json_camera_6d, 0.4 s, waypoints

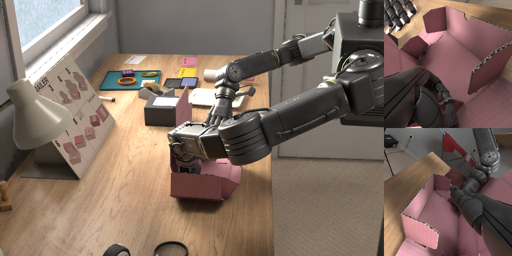R 97 26 1690, -3 96 27, -30 25 -92, 25, tips 47 87 62, 22 120 82, 4 129 85, -14 121 82, -34 103 72. L 7 170 1536, -1 96 26, -16 26 -95, 0, tips 14 -29 91, 17 -41 91, 5 -39 52, -8 -37 46, -18 -35 42. Base. Camera 1590, -2 -90 -43
{"right": {"position": [0.097, 0.026, 1.690], "rotation": [0.954, 0.109, -0.279, -0.298, 0.254, -0.920], "gripper": 0.025, "thumb": [0.047, 0.087, 0.062], "index": [0.022, 0.120, 0.082], "middle": [0.004, 0.129, 0.085], "ring": [-0.014, 0.121, 0.082], "little": [-0.034, 0.103, 0.072]}, "left": {"position": [0.007, 0.170, 1.536], "rotation": [0.987, 0.053, -0.151, -0.160, 0.258, -0.953], "gripper": 0.000, "thumb": [0.014, -0.029, 0.091], "index": [0.017, -0.041, 0.091], "middle": [0.005, -0.039, 0.052], "ring": [-0.008, -0.037, 0.046], "little": [-0.018, -0.035, 0.042]}, "base": [0.000, 0.000, 0.000]}

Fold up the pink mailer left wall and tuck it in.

{"right": {"position": [0.110, 0.067, 1.711], "rotation": [0.968, 0.109, -0.227, -0.222, -0.059, -0.973], "gripper": 0.026, "thumb": [0.047, 0.087, 0.062], "index": [0.022, 0.120, 0.082], "middle": [0.004, 0.128, 0.085], "ring": [-0.014, 0.121, 0.082], "little": [-0.034, 0.103, 0.072]}, "left": {"position": [0.008, 0.174, 1.536], "rotation": [0.987, 0.043, -0.153, -0.159, 0.259, -0.953], "gripper": 0.000, "thumb": [0.019, -0.051, 0.074], "index": [0.019, -0.027, 0.080], "middle": [0.005, -0.038, 0.053], "ring": [-0.008, -0.037, 0.047], "little": [-0.018, -0.034, 0.043]}, "base": [0.000, 0.000, 0.001]}
